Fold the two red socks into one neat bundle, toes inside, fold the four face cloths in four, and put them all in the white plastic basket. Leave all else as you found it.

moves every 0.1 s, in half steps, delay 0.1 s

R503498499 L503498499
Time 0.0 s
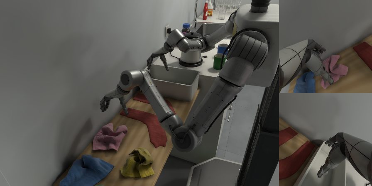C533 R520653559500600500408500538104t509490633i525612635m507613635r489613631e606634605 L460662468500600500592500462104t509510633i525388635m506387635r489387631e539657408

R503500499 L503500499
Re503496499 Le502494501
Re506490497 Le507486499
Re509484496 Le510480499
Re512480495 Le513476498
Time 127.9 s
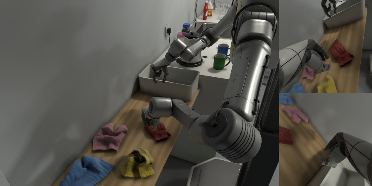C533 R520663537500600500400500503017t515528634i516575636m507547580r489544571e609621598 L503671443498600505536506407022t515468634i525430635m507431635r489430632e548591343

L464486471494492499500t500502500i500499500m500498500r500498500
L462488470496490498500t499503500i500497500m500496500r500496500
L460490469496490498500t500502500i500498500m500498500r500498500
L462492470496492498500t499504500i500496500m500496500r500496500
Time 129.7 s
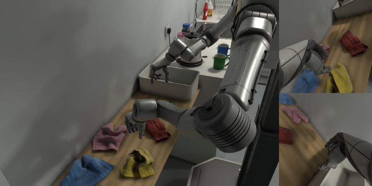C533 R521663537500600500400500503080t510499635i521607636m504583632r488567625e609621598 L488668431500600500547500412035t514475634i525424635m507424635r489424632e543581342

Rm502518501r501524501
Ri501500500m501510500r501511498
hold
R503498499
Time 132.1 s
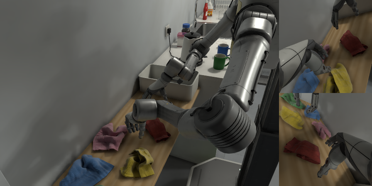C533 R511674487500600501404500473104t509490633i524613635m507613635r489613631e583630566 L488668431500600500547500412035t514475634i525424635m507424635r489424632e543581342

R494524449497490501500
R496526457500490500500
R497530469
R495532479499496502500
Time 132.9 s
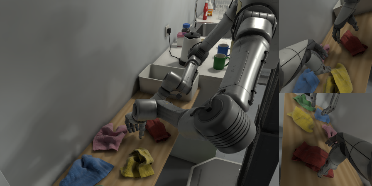C533 R508688473500600500406500465104t509490633i524613634m507613635r489613631e582633556 L488668431500600500547500412035t514475634i525424635m507424635r489424632e543581342

R502514501
hold
hold
hold
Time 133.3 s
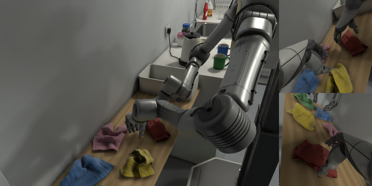C533 R508691473500600500406500465104t509490633i524613635m507613635r489613631e583633555 L488668431500600500547500412035t514475634i525424635m507424635r489424632e543581342

hold
hold
R503498504
hold
R504498502
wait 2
R502502501
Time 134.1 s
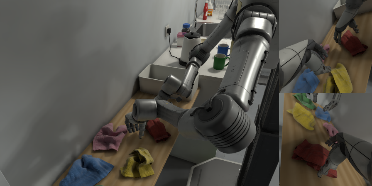C533 R508691474500600500406500465104t509490633i524613634m507613635r489613631e583633556 L488668431500600500547500412035t514475634i525424635m507424635r489424632e543581342

R502506501
R501512503
R501516503
R501520503
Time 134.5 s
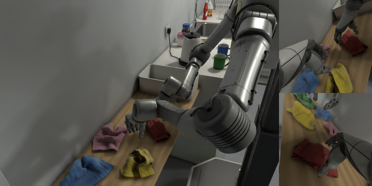C533 R508693474500600500406500465104t509490633i524613634m507613635r489613631e583634555 L488668431500600500547500412035t514475634i525424635m507424635r489424632e543581342

R503524504
R504522502
R501518503
R501514503500500500500
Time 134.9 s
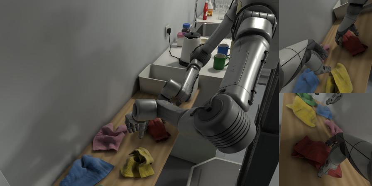C533 R508698474500600500406500465104t509490633i524613634m507613635r489613631e585635554 L488668431500600500547500412035t514475634i525424635m507424635r489424632e543581342

R501510503
R502504501
hold
hold
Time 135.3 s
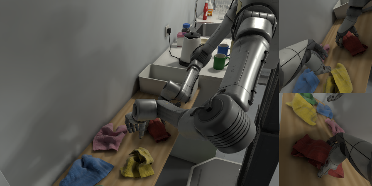C533 R508700474500600500406500465104t509490633i524613635m507613635r489613631e585635553 L488668431500600500547500412035t514475634i525424635m507424635r489424632e543581342

Rt500503501i500497501m500498500r500497500
Rm500497500
Rt501503501i500496501m500498500
Rt501503500i500496500m500496500r500497500
Rt500504501i500497501m500499500
Rt500513502i500493501m500496500r500494500
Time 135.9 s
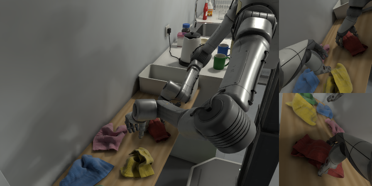C533 R508700474500600500406500465097t509495634i524607636m507609635r489609631e585635553 L488668431500600500547500412035t514475634i525424635m507424635r489424632e543581342

Rt500501500i501498500m500498500r500497500
Rt500500499i501498499m500496500r500497500
Ri500503499m500499500
Rt500510501i499495501m500495500r500496500
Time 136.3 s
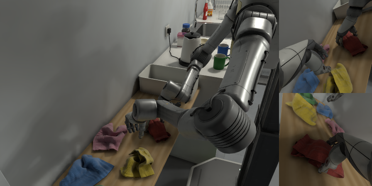C533 R508700474500600500406500465090t510498634i525604636m507606635r489605631e585635553 L488668431500600500547500412035t514475634i525424635m507424635r489424632e543581342

Rt501525501i499486501m500491500r500495500
Rt501535499i499480501m500488500
Rt501529497i500483500m500490500r500496500
Rt500521495i500486498m500489499r500494500
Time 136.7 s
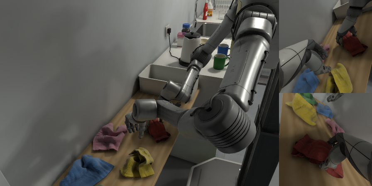C533 R508700474500600500406500465051t514524635i524588637m507595635r489600631e585635553 L488668431500600500547500412035t514475634i525424635m507424635r489424632e543581342

Rt500516493i500485497m500483498r500493500
Rt498503498i500492498m500490499r500496500
Rt496482502i501508500m500503500r500500501
Rt494468504i501520501m500514501r500502500
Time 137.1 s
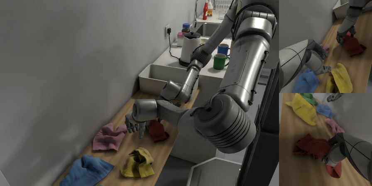C533 R508700474500600500406500465024t517538631i524575635m507581634r489594631e585635553 L488668431500600500547500412035t514475634i525424635m507424635r489424632e543581342

Rt495470502i501519501m500513501
Rt497483500
Rt499494500i500503500
hold
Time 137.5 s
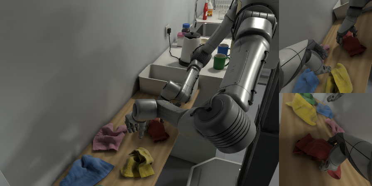C533 R508700474500600500406500465072t511507634i525595636m507595635r489596631e585635553 L488668431500600500547500412035t514475634i525424635m507424635r489424632e543581342

Rt501503500m500498500r500498500
Rt500501500i500501500m499500500r500497500
Rt500508500i500497500m500498500r500495500
Rt500501500i500499500r500499500
Rt500501500i499500500m500499500r500499500
Ri500499500m500499500r500501500
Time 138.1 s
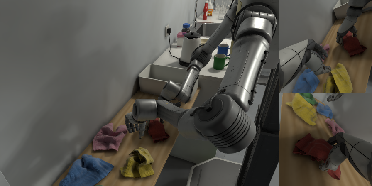C533 R508700474500600500406500465065t512511634i525593636m506591635r489591631e585635553 L488668431500600500547500412035t514475634i525424635m507424635r489424632e543581342

Rt500501500i500499500m500498500r500498500
Rt500502500i500496500m500496500
Rt500499500i500501500m500500501
Rt500507500i500497500m500498500r500496500
Rt500501500i500499500r500499500
Rt500501500i500499500r500499500
Rt500508499i500495499m500496499r500497500
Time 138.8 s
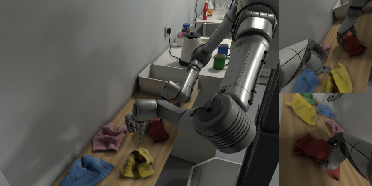C533 R508700474500600500406500465061t512513634i525591636m506590635r489589631e585635553 L488668431500600500547500412035t514475634i525424635m507424635r489424632e543581342

R503498499t500501500i500499500m500499500r500499500
Rt500501500i500497500m500498500r500499500
Rt500504500i500497500m500498500r500497500
Rt501512499i500492500m500496500r500495500
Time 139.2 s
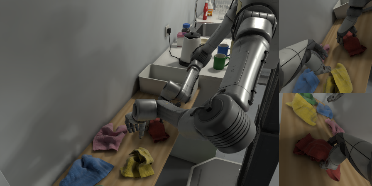C533 R508700474500600500406500465055t513516634i525587635m506587635r489587631e585635553 L488668431500600500547500412035t514475634i525424635m507424635r489424632e543581342

Rt502523496i499488499m500493499
R504498502498502499500t502525494i499485498m500491499r500495500
Rt501514497i499490498m500492499r500493500
R502498501500500500500t499502500i500495499m500494500r499492500
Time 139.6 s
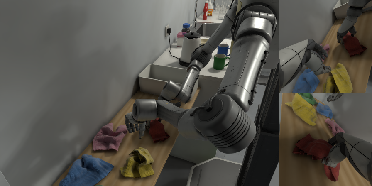C533 R508700474500600499406500465022t517539630i524574634m506579634r489582631e585635553 L488668431500600500547500412035t514475634i525424635m507424635r489424632e543581342

Rt498495502i501499500r499492500
Rt498494502i501500501
Rt498495502i500501501r500496500
Ri500501501
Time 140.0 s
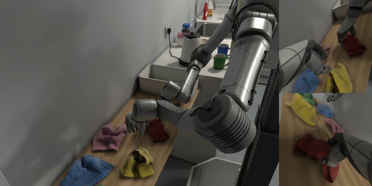C533 R508700474500600500406500465027t516532633i524574635m506575634r488572631e585635553 L488668431500600500547500412035t514475634i525424635m507424635r489424632e543581342

Rt499498501m500499501r500498500
Rt499499500r500498500
R504496502t500499500
R504492502r500498500
R504486502
R502478501t500499500e487492507
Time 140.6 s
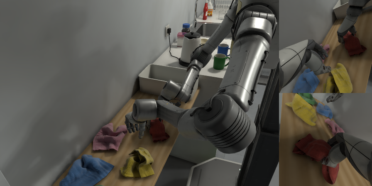C533 R508698474500600500406500465028t515530634i525574635m506574635r488570631e585635554 L488668431500600500547500412035t514475634i525424635m507424635r489424632e543581342

R501474503
R500470504
R502468505
R501468507502500501500
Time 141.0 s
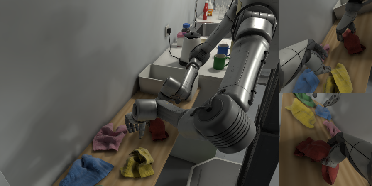C533 R508693475500600500406500465029t515529634i525574635m506574635r488569631e583634556 L488668431500600500547500412035t514475634i525424635m507424635r489424632e543581342

R500470509505502503500
R499472513510504503500
R499472518511504504500
R497472521515504506500
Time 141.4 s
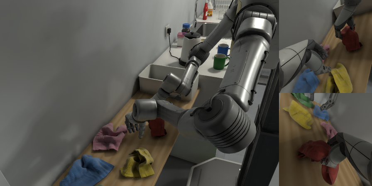C533 R507687478498600506406500467029t515529634i525574635m506574635r488569631e582632557 L488668431500600500547500412035t514475634i525424635m507424635r489424632e543581342

R498474524519506506500
R500476525519506506500e483490498
R500480525519506506500e483490498
R500482525519506506500e486490497
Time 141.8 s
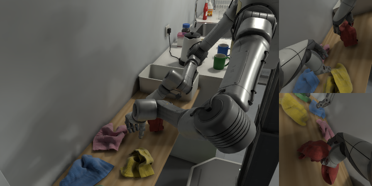C533 R506682483494598519404500471029t515529634i525574635m506574635r488569631e579631557 L488668431500600500547500412035t514475634i525424635m507424635r489424632e543581342

R501484523518506505500
R501484523516506504500
R500486525516504504500 L504498502
R500488525518504505500
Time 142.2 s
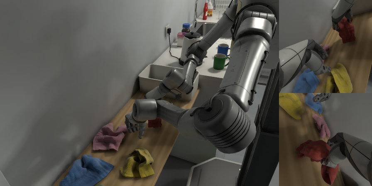C533 R506679489492595531403500475029t515529634i525574635m506574635r488569631e578630557 L488668431500600500547500412035t514475634i525424635m507424635r489424632e543581342

R499488527518504505500
R501488528516506504500
R501488528516506504500
R501490528517506502500
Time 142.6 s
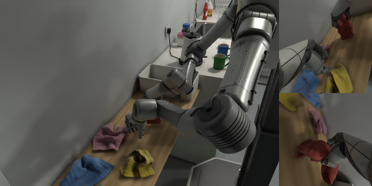C533 R505677494491591541402500478029t515529634i525574635m506574635r488569631e577629557 L488668431500600500547500412035t514475634i525424635m507424635r489424632e543581342

R500490530517504502500
R502492530518504505500
R502492530518506505500e487490502
R501494532517506502500
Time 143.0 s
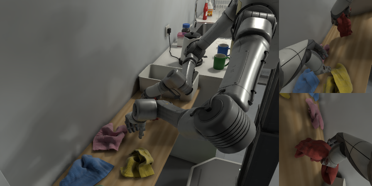C533 R505675501490584554402500482029t515529634i525574635m506574635r488569631e575628558 L488668431500600500547500412035t514475634i525424635m507424635r489424632e543581342

R501494532517506502500
R502498530517504502500
R501498528515504501500
R501498523512504502500
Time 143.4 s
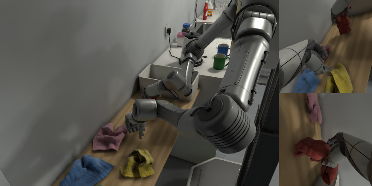C533 R505674508491577563401500485029t515529634i525574635m506574635r488569631e574626558 L488668431500600500547500412035t514475634i525424635m507424635r489424632e543581342

R502498517508502502500
hold
hold
hold
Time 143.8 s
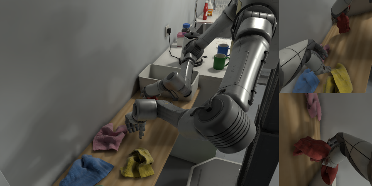C533 R505674510491575566401500486029t515529634i525574635m506574635r488569631e574626559 L488668431500600500547500412035t514475634i525424635m507424635r489424632e543581342

hold
hold
hold
hold
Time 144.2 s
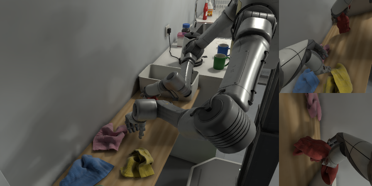C533 R505674510491575566401500486029t515529634i525574635m506574635r488569631e574626559 L488668431500600500547500412035t514475634i525424635m507424635r489424632e543581342

hold
hold
hold
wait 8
R504502502504500500500
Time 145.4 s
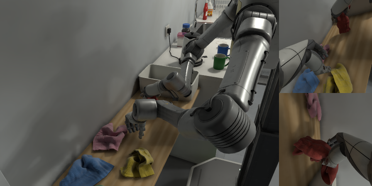C533 R505674510491575566401500486029t515529634i525574635m506574635r488569631e574626559 L488668431500600500547500412035t514475634i525424635m507424635r489424632e543581342

R503506499506502501500
R503510495508502502500
R504514493511500501500
R505516491512500502500
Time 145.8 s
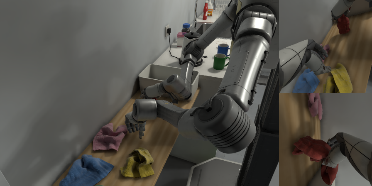C533 R505677510491570571401500487029t515529634i525574635m506574635r488569631e573627555 L488668431500600500547500412035t514475634i525424635m507424635r489424632e543581342

R505514491511500501500
R504514489
R503514490
R504514489
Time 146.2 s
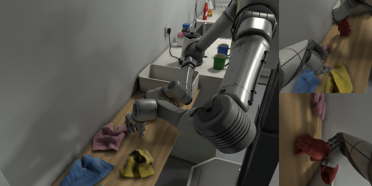C533 R505680507491567574401500487029t515529634i525574635m506574635r488569631e573628551 L488668431500600500547500412035t514475634i525424635m507424635r489424632e543581342

R505512487
R506510485
R507510483
R505510482
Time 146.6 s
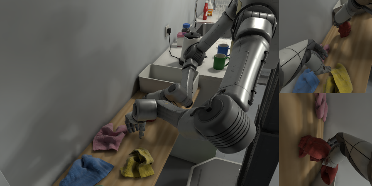C533 R506683504491567574401500487029t515529634i525574635m506574635r488569631e573629547 L488668431500600500547500412035t514475634i525424635m507424635r489424632e543581342

R504508484
R503508486
R506508485e495498484
R506506485497500501500
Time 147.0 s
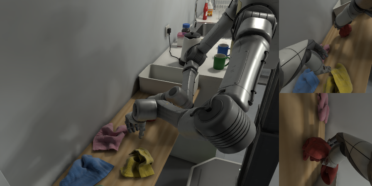C533 R506685501491567574401500487029t515529634i525574635m506574635r488569631e574630544 L488668431500600500547500412035t514475634i525424635m507424635r489424632e543581342

R504506484
R505506482
R505506482498500499500
R506506485496500500500
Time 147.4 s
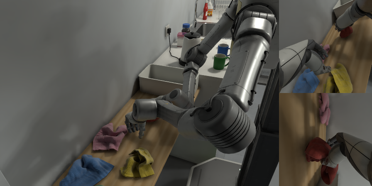C533 R506687497491568573401500487029t515529634i525574635m506574635r488569631e573630540 L488668431500600500547500412035t514475634i525424635m507424635r489424632e543581342

R505504487
R504502489
R504502493
R504500497498500499500
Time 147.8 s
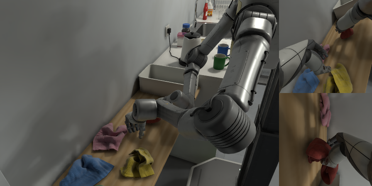C533 R507688494491569572401500487029t515529634i525574635m506574635r488569631e574630538 L488668431500600500547500412035t514475634i525424635m507424635r489424632e543581342

hold
hold
hold
hold
R502500496
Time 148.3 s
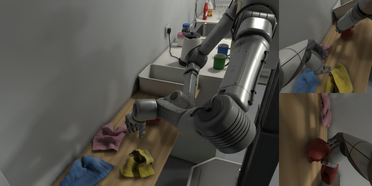C533 R507688494491569571401500487029t515529634i525574635m506574635r488569631e574631538 L488668431500600500547500412035t514475634i525424635m507424635r489424632e543581342

R504502493497500501500
R504504489495500502500
R505506487493500501500
R504508484491500500500e495496493
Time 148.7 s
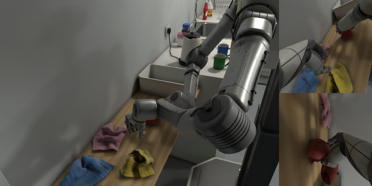C533 R507689492491571569401500487029t515529634i525574635m506574635r488569631e575631537 L488668431500600500547500412035t514475634i525424635m507424635r489424632e543581342

R504508484489500499500e489492496
R504506484488500500500e489492499
R505506487487500499500e493496501
R504506489487500499500e496498503
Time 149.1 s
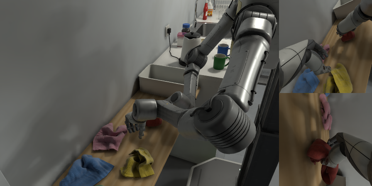C533 R507691488491577563401499487029t515529634i525574635m506574635r488569631e573630537 L488668431500600500547500412035t514475634i525424635m507424635r489424632e543581342

R505506491487502499500e498500504
R504504493485502499500e496498507
R504504493483502498500e496496511
R504504493483502498500e498496512
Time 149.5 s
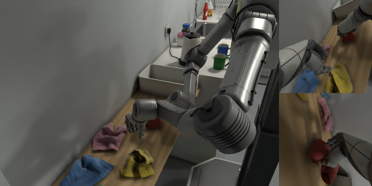C533 R508693486493583555401499489029t515529634i525574635m506574635r488569631e573630539 L488668431500600500547500412035t514475634i525424635m507424635r489424632e543581342

R503502495482502499500e501500514
R503502495480502498500e497496519
R502504496479502497500
R502502496479502497500
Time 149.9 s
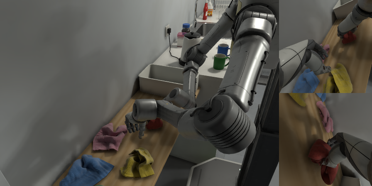C533 R508694484495590543400499490029t515529634i525574635m506574635r488569631e573629543 L488668431500600500547500412035t514475634i525424635m507424635r489424632e543581342

R503502499480502498500
R503502499480502498500
R503504499480502498500
R504504500480502498500
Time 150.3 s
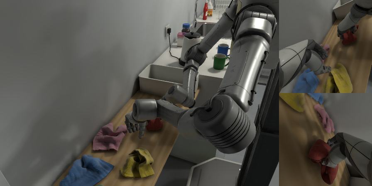C533 R508695483497595531400499492029t515529634i525574635m506574635r488569631e575630547 L488668431500600500547500412035t514475634i525424635m507424635r489424632e543581342

R502504501480502498500
R502504501480502498500e506500519
R504504502482502499500
R504502502482502499500
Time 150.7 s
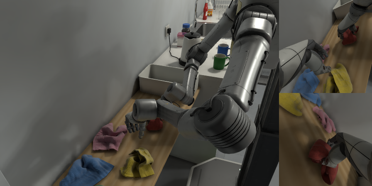C533 R508697482498599517400499494029t515529634i525574635m506574635r488569631e578631552 L488668431500600500547500412035t514475634i525424635m507424635r489424632e543581342

R503502504482502499500
R503502504482502499500
R502502501485502499500
R501500503488502498500
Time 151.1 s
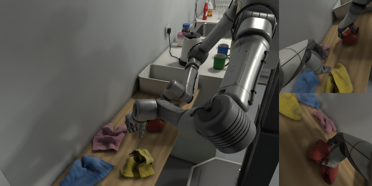C533 R508697482499600505400500495029t515529634i525574635m506574635r488569631e581632556 L488668431500600500547500412035t514475634i525424635m507424635r489424632e543581342

R502500501491500500500
R504500502
R504500502497500501500
hold
